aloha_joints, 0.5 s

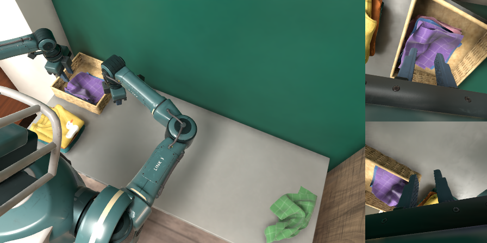R joints 87 12 -83 84 -94 88 119, 480 30 955, 5 12 -99, -74 -67 -12, 28. L joints 94 53 -99 92 92 -79 -42, 513 280 920, 7 -5 -100, 99 15 6, 32. Torso joints 370. Base. Camera -15 -396 1911, 46 15 -88, 39 -92 5
[1.639, 0.920, -1.724, 1.605, 1.605, -1.383, -0.736, 0.29, 1.521, 0.203, -1.455, 1.461, -1.639, 1.541, 2.085, 0.26, 0.370, 0.000, 0.000, 0.000]

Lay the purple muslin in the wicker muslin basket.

[1.613, 0.845, -1.707, 1.529, 1.619, -1.359, -0.669, 0.38, 1.534, 0.365, -1.453, 1.600, -1.611, 1.584, 1.768, 0.28, 0.370, 0.000, 0.000, 0.000]
